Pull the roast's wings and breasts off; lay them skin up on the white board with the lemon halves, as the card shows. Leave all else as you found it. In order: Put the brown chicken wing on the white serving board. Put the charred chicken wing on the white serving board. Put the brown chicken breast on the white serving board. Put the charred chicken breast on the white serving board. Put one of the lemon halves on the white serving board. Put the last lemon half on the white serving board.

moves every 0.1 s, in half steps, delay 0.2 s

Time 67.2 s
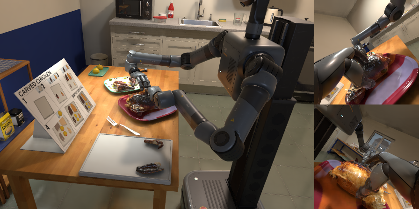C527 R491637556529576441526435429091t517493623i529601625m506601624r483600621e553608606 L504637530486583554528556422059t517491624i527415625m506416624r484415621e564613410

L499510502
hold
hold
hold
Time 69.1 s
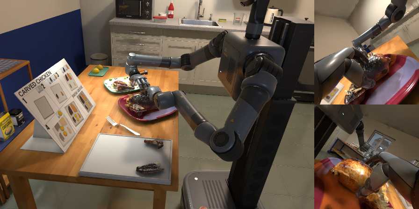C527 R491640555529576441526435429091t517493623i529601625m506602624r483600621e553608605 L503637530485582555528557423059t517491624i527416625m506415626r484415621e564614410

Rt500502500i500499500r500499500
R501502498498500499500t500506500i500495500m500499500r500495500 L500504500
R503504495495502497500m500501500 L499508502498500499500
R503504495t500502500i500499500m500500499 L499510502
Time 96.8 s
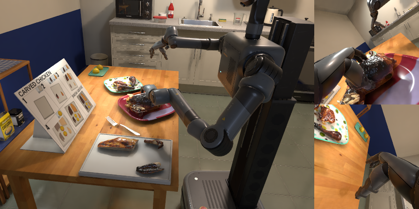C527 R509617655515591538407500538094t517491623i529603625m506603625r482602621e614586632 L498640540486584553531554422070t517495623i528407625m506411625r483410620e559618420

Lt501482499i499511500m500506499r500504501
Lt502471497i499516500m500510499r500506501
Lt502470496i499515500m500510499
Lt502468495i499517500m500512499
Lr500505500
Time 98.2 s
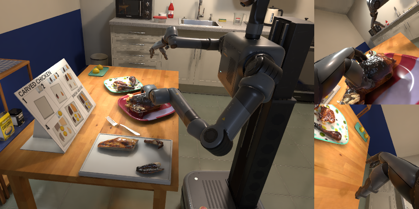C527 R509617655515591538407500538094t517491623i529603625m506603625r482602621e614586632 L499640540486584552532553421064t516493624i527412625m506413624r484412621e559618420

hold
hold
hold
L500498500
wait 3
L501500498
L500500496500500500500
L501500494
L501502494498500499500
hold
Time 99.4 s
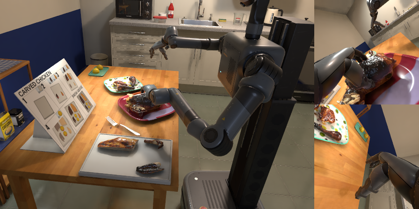C527 R509617655515591538407500538094t517491623i529603625m506603625r482602621e614586632 L498640540486584552532553421064t516493624i527412625m506413624r484412621e559617420

Li499515499
Li499515499
Li499515500
Lt503468495i499515500
Lt503473496i500512500m500510499r500504500
Lt504463493i499519499m500513499r500505500
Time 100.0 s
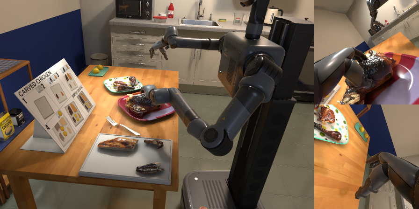C527 R509617655515591538407500538094t517491623i529603625m506603625r482602621e614586632 L499640539487585551532553421064t516492624i527412625m506412624r484412621e559617420

L501502498t504459491i499521499m500514499r500506500
L501502498498500499500t504456489i499523498m500516498r500506500
Lt504459490i499523498m500516498r500506499
Lt503465492i499521498m500515497
Lt502485496i499516497m500513498r500504500
L501500498498500499500t499503503i500508499m500508500r500503500
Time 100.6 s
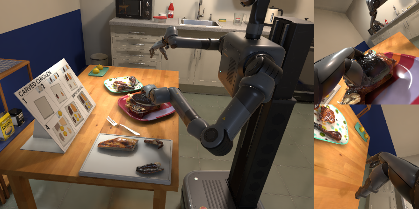C527 R509617655515591538407500538094t517491623i529603625m506603625r482602621e614586632 L499640539487585550532552420021t518462619i526425624m506425623r484417621e559617419

Lt498509504i500503500m500504501r500502500
Lt498515504i500498500m500500501
Lt499516504i500496501
hold
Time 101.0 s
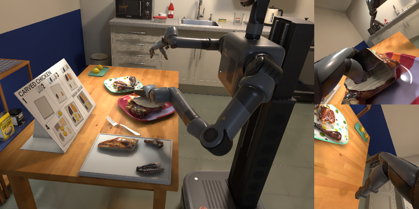C527 R509617655515591538407500538094t517491623i529603625m506603625r482602621e614586632 L499639539487586550532551420018t518463620i526429624m506429624r484421620e558617420

hold
L499500502497500498500t499506502
L498496503495498497500t500501500m500501500
L498492503t500498499m500500499r500499500
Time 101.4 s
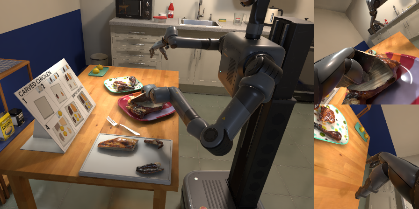C527 R509617655515591538407500538094t517491623i529603625m506603625r482602621e614586632 L499639539487586550532551420026t518469622i526425625m506427625r484421620e558616420

L499492502t500498499i500499500m500499500r500498500
L500494500t500500499i500498500m500497500r500497500
L501498498502502501500t500502500i500497500r500497500
L502500497t500508501i501494500m500494500r500495500
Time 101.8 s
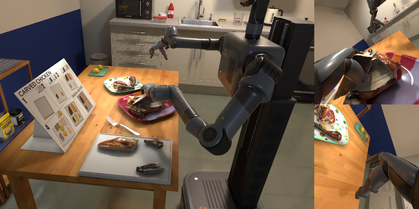C527 R509617655515591538407500538094t517491623i529603625m506603625r482602621e614586632 L499638539488587548533549419028t518470622i526425625m506427625r484419620e558617420

L500500496502500501500t499519502i501490500m500490500r499490500
L500500496503500502500t499528501i501486500m500486500r499487500
L503500495t499531499i501485500m500485500r499484500
L503504495t499527497i501491500m500490500r499491500
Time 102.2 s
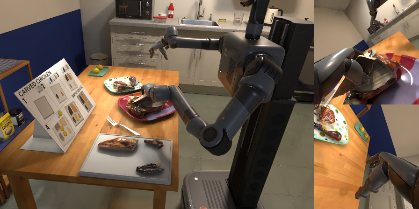C527 R509617655515591538407500538094t517491623i529603625m506603625r482602621e614586632 L499638538488586549532550420050t517484623i527416625m506418625r484411621e558616419

L502504497502500501500t499517497i500498500r500497500
Lr500502500
L502502497t500501500r500504500
L502502497503500499500t500496501r500504500
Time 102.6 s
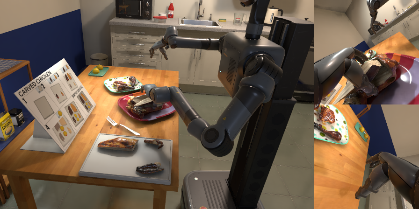C527 R509617655515591538407500538094t517491623i529603625m506603625r482602621e614586632 L499638537487585550532552421092t516514621i528406625m506406625r483400621e559617418

L502502497t500493502r500504500
L500502496503500502500t500492502
L501502494505500503500t500491501
L503504495t500492501
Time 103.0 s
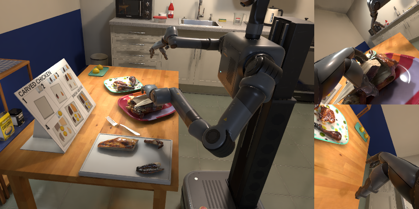C527 R509617655515591538407500538094t517491623i529603625m506603625r482602621e614586632 L500638537487585552532553421088t517510622i528406625m506406625r483405621e560617417

L501504498503500502500t500493500
L500502500t500495500
hold
hold
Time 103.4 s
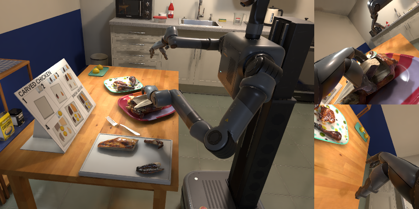C527 R509617655515591538407500538094t517491623i529603625m506603625r482602621e614586632 L500639536485583554531556423078t517500623i528406625m506406625r483405621e561617416

hold
L500492496506500501500t500496501m500503500r500504500
L502486492510500503500t500497501i499506500m500508500r501509500
L503484488511498504500i499510500m500512500r501513500
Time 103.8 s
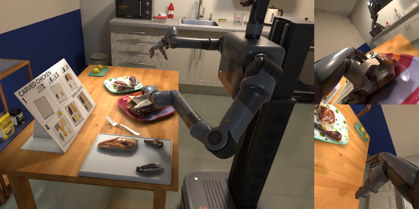C527 R509617655515591538407500538094t517491623i529603625m506603625r482602621e614586632 L500638536484581557531558425074t517498623i528406625m506407625r483408621e562617415

L502486489512498503500i499509499m500512500r501513500
L502492492512498500500t500501500i499509500m500498500r501512500
L502498492508496498500i499511500r501512500
L500498493508494498500i499512500r501512500
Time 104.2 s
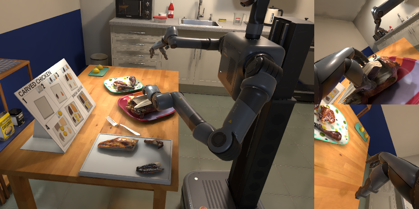C527 R509617655515591538407500538094t517491623i529603625m506603625r482602621e614586632 L500636534482576562531564430063t517497624i527417625m506417625r485422621e564616412

L500498493508494498500i499512500r501511500
L500498493505494499500i499510500m500500499r500501500
L501500494504496498500t500496500i500500499m500502499r499491500
L502500497504496498500t500491501i500499499m500503500
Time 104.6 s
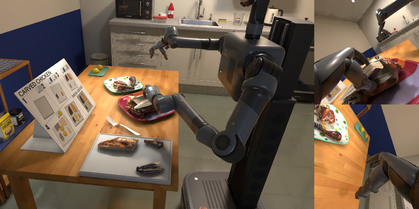C527 R509617655515591538407500538094t517491623i529603625m506603625r482602621e614586632 L500635532481573565535567435060t517498624i525432625m506411625r486434621e568619412

L500502496506496497500t500486500i500501498m500504500
L500502496506496497500i500503499
L501502494504496498500t500489499i500505499m500505500r500503500
L500500496502496497500t500489499i499508500m500508500r501507500
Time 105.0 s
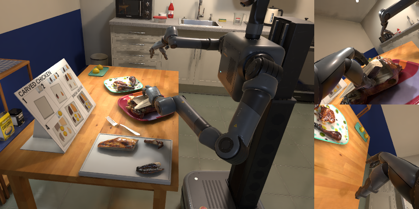C527 R509617655515591538407500538094t517491623i529603625m506603625r482602621e614586632 L500636531481571568538569439047t517487624i525433623m506415624r485425621e571620412

L500500496501496498500t500490499i499508500m500508500r501508500
L500502496501496498500t501489499i499509499m500507500r501507500
Lt502488498i499511497m500506499r501506500
L501502498501498498500t502487498i499512497m500505499r500505500
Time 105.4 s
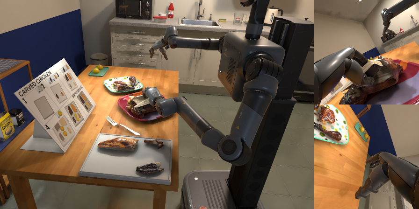C527 R509617655515591538407500538094t517491623i529603625m506603625r482602621e614586632 L500636530480570568541569441037t516483624i525435625m506424624r486433621e574622413

L501502498i499513497r500504500
Lm500502500
hold
hold
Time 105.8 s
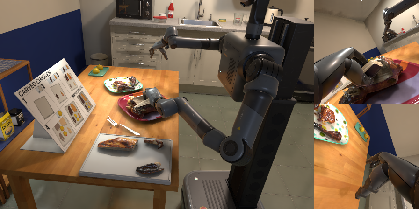C527 R509617655515591538407500538094t517491623i529603625m506603625r482602621e614586632 L501636530480570568542569441034t516483624i525436625m506429623r486438621e575623413

L498502499501500498500
hold
L500500500500500500500
hold
hold
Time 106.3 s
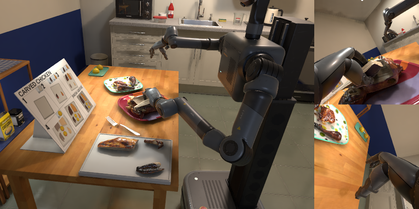C527 R509617655515591538407500538094t517491623i529603625m506603625r482602621e614586632 L500636530480570569542569442033t516483624i525437625m506429624r486438621e575623413

Lt504485498i499514496m500501500
Lt504480496i499516494m500502499
L501498498t504479496
L501492498t504477495i498519494m500504500r500503500
L502484497497500498500
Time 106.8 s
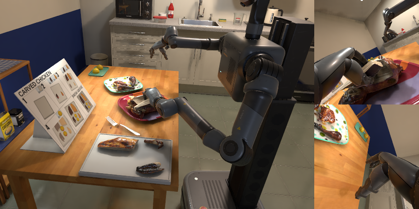C527 R509617655515591538407500538094t517491623i529603625m506603625r482602621e614586632 L501636530480570569542569442032t516482624i525437625m506431623r486438621e575623413

L502476497492500498500m500503500
L502470497481500493500t504477495i498520493r500504499
L500462496472500488500
L500458496466500487500
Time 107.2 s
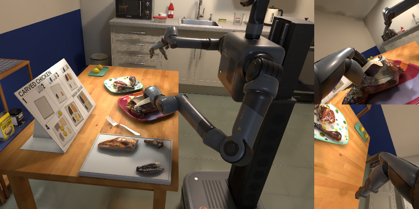C527 R509617655515591538407500538094t517491623i529603625m506603625r482602621e614586632 L501631529483577561545561435030t517482624i525438626m506434623r486440621e575623414

L500460496466500487500
L500468496471500490500
L501476498481500493500
L501486498490500497500
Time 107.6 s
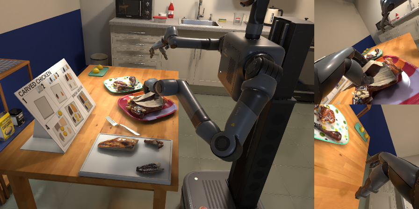C527 R509617655515591538407500538094t517491623i529603625m506603625r482602621e614586632 L501625528490589544549543424030t517483624i525438626m506434623r486441621e565619416

L501494498497500498500
hold
hold
L495498493497502501500
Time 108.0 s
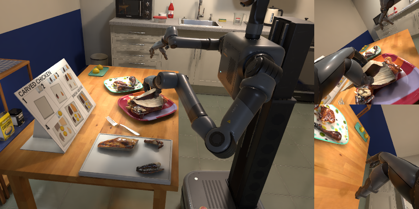C527 R509617655515591538407500538094t517491623i529603625m506603625r482602621e614586632 L502623527492591540550538422030t517483624i525438626m506434623r486441621e562617416

L489498482493504500500
L482496467489508498500
L474494453485512498500
L466494439480514498500
L462494430476516498500e474448473
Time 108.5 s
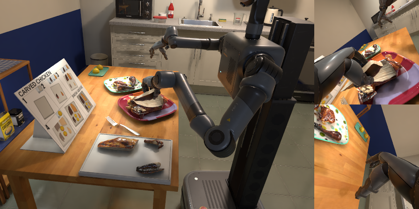C527 R509617655515591538407500538094t517491623i529603625m506603625r482602621e614586632 L499623522494594534547533418030t517483624i525438626m506434623r486441621e558611412

L463496425474518497500
L463496425474518497500
L463498425474518497500t504476495i498521492r500501500
L464502423474518497500
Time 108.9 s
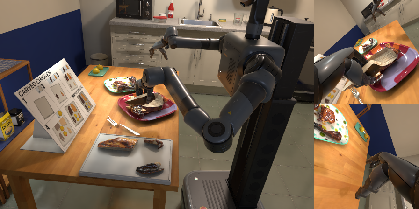C527 R509617655515591538407500538094t517491623i529603625m506603625r482602621e614586632 L490623504499599516535515408030t517482624i525438626m506434623r486441621e553600407

L466502423474518497500
L469502422473518498500
L472502421473518498500
L473502419471518497500
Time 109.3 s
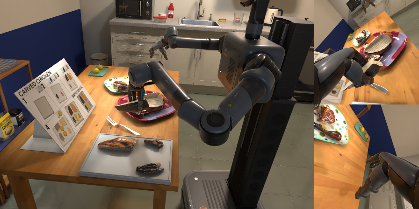C527 R509617655515591538407500538094t517491623i529603625m506603625r482602621e614586632 L483624487502600496522496403030t517482624i525438626m506434623r486440622e549592405

L476502421472518496500
L478504422472518496500
L479504421473518498500
L482502420473518498500
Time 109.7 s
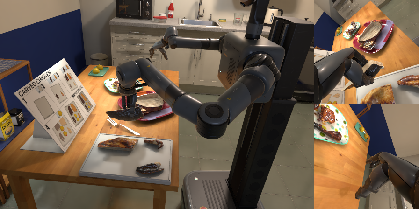C527 R509617655515591538407500538094t517491623i529603625m506603625r482602621e614586632 L478625469503597476508476403030t517482624i525438626m506434623r486440622e546586405

L485504418471518497500
L487506419471518497500
L491510421473518498500t505477495
L491514423473518498500
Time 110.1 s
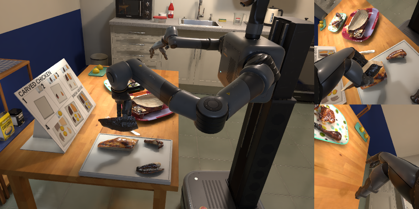C527 R509617655515591538407500538094t517491623i529603625m506603625r482602621e614586632 L474626451500590457495457410030t517482624i525438626m506434623r486440622e545581405

L494520427474518497500
L495526432476516498500
L496532440479514500500
L497536450482512499500
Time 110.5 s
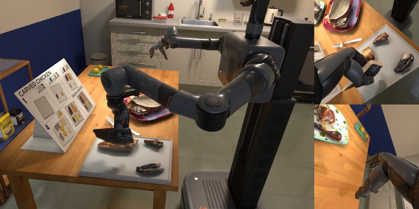C527 R509617655515591538407500538094t517491623i529603625m506603625r482602621e614586632 L472630436496582443484443419030t517482624i525438626m506434623r486440622e545580404

L499538465487508499500
L500538479491506499500
L501532491
L501526498
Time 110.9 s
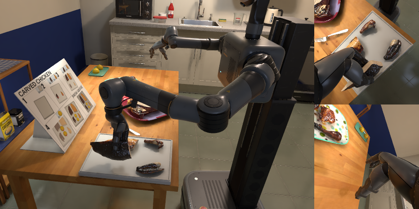C527 R509617655515591538407500538094t517491623i529603625m506603625r482602621e614586632 L472638426492575434478434428030t517482624i525438626m506434623r486440622e546582404

L500518500
L500512500
hold
hold
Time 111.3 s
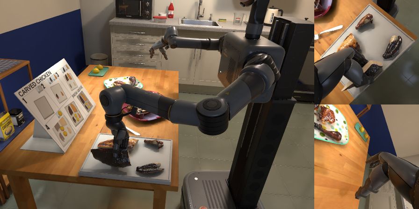C527 R509617655515591538407500538094t517491623i529603625m506603625r482602621e614586632 L472643425491574434477434429030t517482624i525438626m506434623r486440622e546584404

hold
L502500501
L502504501
L500506500
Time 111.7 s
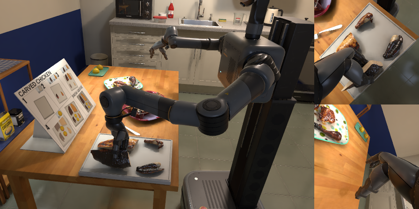C527 R509617655515591538407500538094t517491623i529603625m506603625r482602621e614586632 L472643425491574434477434429030t517482624i525438626m506434623r486440622e546584404

L500508500
L502498501
Lt503477495r499500500
hold
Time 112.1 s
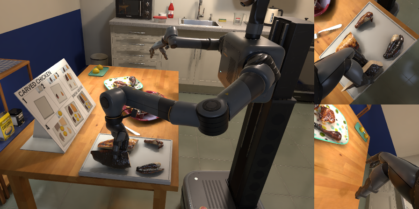C527 R509617655515591538407500538094t517491623i529603625m506603625r482602621e614586632 L472644425491574433477434429030t517482624i525438626m506434623r486440622e546584404

hold
hold
Lr500502499
L500500500t504482497i499516494
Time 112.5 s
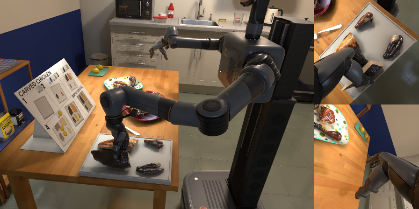C527 R509617655515591538407500538094t517491623i529603625m506603625r482602621e614586632 L472644425491574434477434429030t516482624i525438626m506434623r486439622e547584404

L497500501502496501500t501493499i499506498r500501500
L494500499502490501500t500501500i500499500r500499500
L492498498503486502500i500499500m500498500r500498500
L490498497502482504500t500501500i500499500m500497500r500497500
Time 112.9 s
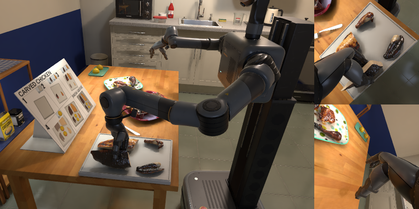C527 R509617655515591538407500538094t517491623i529603625m506603625r482602621e614586632 L471644425493575434480434428032t517484624i525436626m506434623r486439622e546584405

L490500497502480504500t500502500i500499500m500497500r500497500
L489500498503482502500t500504499i500495499m500495500r499494500
L491502499506488501500t500508499i502485498m500489501r499486499
L493502500509494501500t500510500i502479499m500484502r498482500
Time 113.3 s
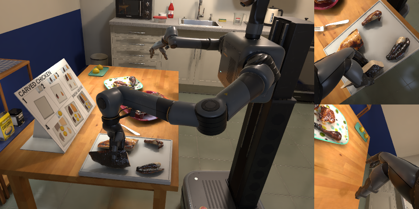C527 R509617655515591538407500538094t517491623i529603625m506603625r482602621e614586632 L469644425501577436492436424040t516487623i525432626m506429623r486433622e545585406

L496504500512498500500t500513500i502479499m500481501r498479500
L496504500513498501500t500509500i502484499m500485500r499484499
L496504500516500500500t500503500i501490499r499490499
L496506502520500498500t500499500i501492499
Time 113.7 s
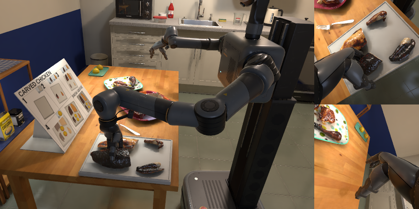C527 R509617655515591538407500538094t517491623i529603625m506603625r482602621e614586632 L468645425503582443494443418074t516500623i528410624m506409624r484410621e545585406

L498508503523500497500m500497500r500499500
L498508503523500497500r500501500
L499508502524500498500
L499508502526500499500i500498500
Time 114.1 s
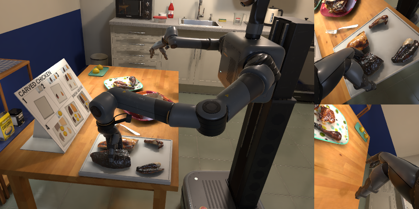C527 R509617655515591538407500538094t517491623i529603625m506603625r482602621e614586632 L468646426504589455493456411076t517499623i528405624m506408624r483408621e546586406

L502508501529500498500i500500501m500498501
L502508501530500496500i500504501
L501510503529500498500i499505501
L500510504527500497500
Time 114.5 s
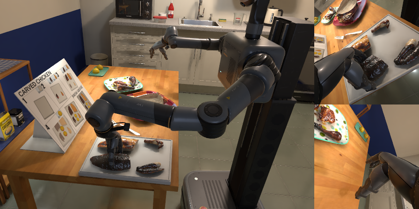C527 R509617655515591538407500538094t517491623i529603625m506603625r482602621e614586632 L468647427505597478492478403076t517499623i528406625m506406625r483408621e547588406

L500508504523500497500i500502500
L500506504517500498500
L501504503512500500500
hold
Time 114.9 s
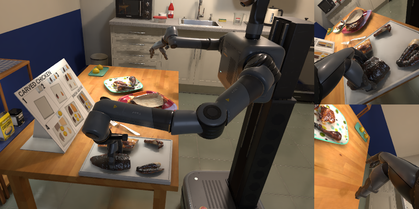C527 R509617655515591538407500538094t517491623i529603625m506603625r482602621e614586632 L468649428506600493492494401075t516499623i528409625m506406625r483408621e546590407

Lt500499500
Lm500500499
Lt500498500i500502500m500501499r500502500
Lt500497501i500501500m500499500r500504500
Lt501492501i500503500m500501500r500504500
L501498503503500499500t501485500i500506500m500503500
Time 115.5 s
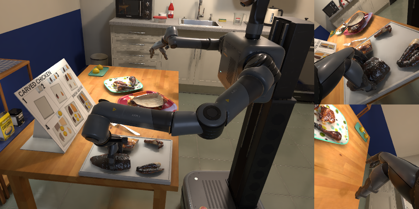C527 R509617655515591538407500538094t517491623i529603625m506603625r482602621e614586632 L468649429506600494492495400074t516499623i528409625m506407624r483409621e546590407

Lt501478499i499510500m500505499
L500494504503500499500t500502500i500499500m500503500r500498500
L501486503503500499500t500508500
L501476503t500509500i500498500
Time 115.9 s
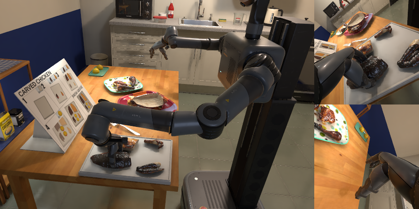C527 R509617655515591538407500538094t517491623i529603625m506603625r482602621e614586632 L468649429507600496492496400060t517489624i527413625m506411624r484412621e546590408

L500466500t500504499
L500450500t500500499
L502438497502498501500t500499500e507474481
L520438486503494502500
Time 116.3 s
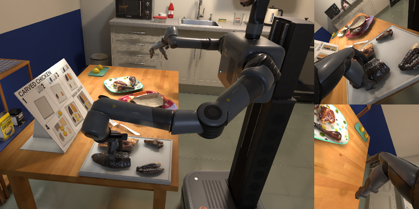C527 R509617655515591538407500538094t517491623i529603625m506603625r482602621e614586632 L468641430507600497492497400069t517496623i527411625m506411624r484411621e546588406

L539448472505488503500
L563464455508478502500
L580476445510472503500
L591482439510470506500
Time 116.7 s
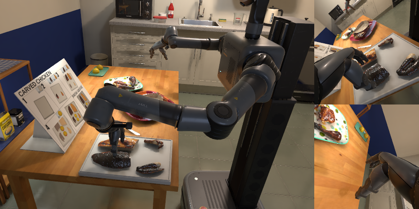C527 R509617655515591538407500538094t517491623i529603625m506603625r482602621e614585632 L475630424505600500501500400068t517496624i527411625m506411624r484411621e558584395

L592482440512470507500e629452436
L592482440512468507500
L590482441511470504500e619404467
L570486455508478502500e581408487
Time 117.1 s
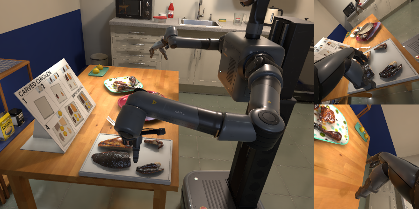C527 R509617655515591537407500538094t517491623i529603625m506603625r482602621e614586632 L495626412498600508524509403068t517496624i527411625m506411624r484411621e586574381

L545492471506486501500e548424500
L531496479504488500500e529438505
L529494478503490502500e528450507
L532496481503490502500e532474505
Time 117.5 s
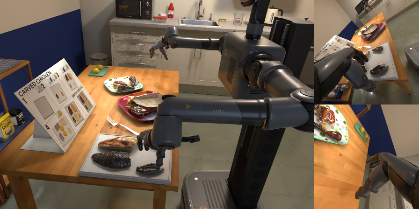C527 R509617655515591538407500538094t517491623i529603625m506603625r482602621e614586632 L506624405495599512535514407068t517496624i527411625m506411624r484411621e599556380

L537494480506488501500
L557490466508482502500
L578484448509476505500e623586507
L591482439508470507500e633592526
